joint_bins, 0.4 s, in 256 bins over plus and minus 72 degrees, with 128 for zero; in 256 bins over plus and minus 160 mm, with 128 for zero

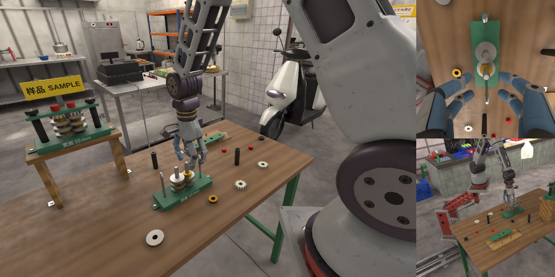R joints 45 31 119 -1 30 4, 593 -337 125, -1 -1 -100, 67 -74 0, 47, tips 18 -31 147, 18 31 147, -18 31 147, -18 -30 146. Torso joints 460. Base. Camera 501 223 516, 5 -87 -49, -100 -5 -2

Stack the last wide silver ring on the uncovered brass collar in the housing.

113 120 135 128 130 143 95 128 128 128 128 128 128 128 128 128 128 128 128 128 128 128 128
